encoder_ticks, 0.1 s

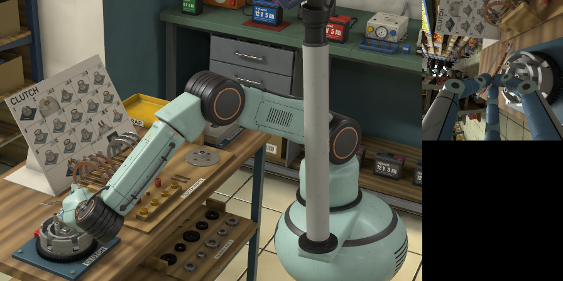R joints -63 54 74 -71 85 -41, 446 418 156, 74 -55 -39, -24 33 -91, 1, tips 0 -10 147, 6 4 146, -6 4 146. Torso joints 293. Base. Camera -481 1501 1049, 41 -79 -46, -88 -48 3
1330,2665,2886,1238,3021,1586,1,0,-10,147,6,4,146,-6,4,146,293,0,0,2048

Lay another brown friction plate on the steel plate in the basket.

1317,2712,2902,1158,3040,1606,0,0,0,142,1,-4,141,0,-4,141,293,0,0,2048
